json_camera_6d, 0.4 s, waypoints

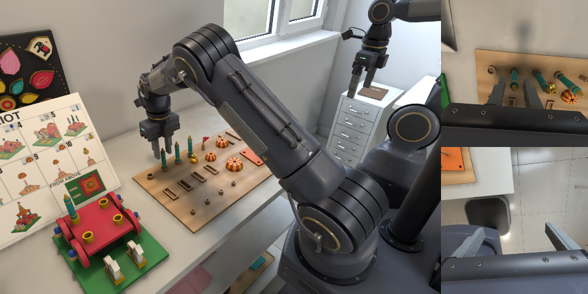R 435 -183 881, -3 82 57, 71 -39 59, 110. L -180 16 883, -3 82 57, 70 -39 60, 32. Base. Camera 600, 3 -82 -57
{"right": {"position": [0.435, -0.183, 0.881], "rotation": [-0.706, -0.420, 0.571, 0.708, -0.385, 0.592], "gripper": 0.110}, "left": {"position": [-0.180, 0.016, 0.883], "rotation": [-0.710, -0.418, 0.567, 0.704, -0.387, 0.596], "gripper": 0.032}, "base": [0.000, 0.000, 0.000]}

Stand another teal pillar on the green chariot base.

{"right": {"position": [0.435, -0.183, 0.881], "rotation": [-0.706, -0.420, 0.571, 0.708, -0.385, 0.592], "gripper": 0.110}, "left": {"position": [-0.181, 0.034, 0.895], "rotation": [-0.709, -0.419, 0.566, 0.704, -0.387, 0.595], "gripper": 0.032}, "base": [0.000, 0.000, 0.000]}
